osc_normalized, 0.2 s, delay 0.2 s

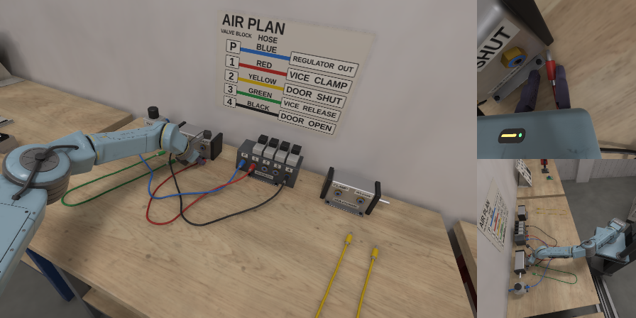R 711 423 17, 64 -4 -76, -5 -100 1, 27. Base. Camera 326 -166 571, 56 57 -60, 76 -65 8

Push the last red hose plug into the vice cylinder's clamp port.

[0.000, 0.000, 0.000, 0.000, 0.000, 0.000, 0.97, 0.000, 0.000, 0.000]
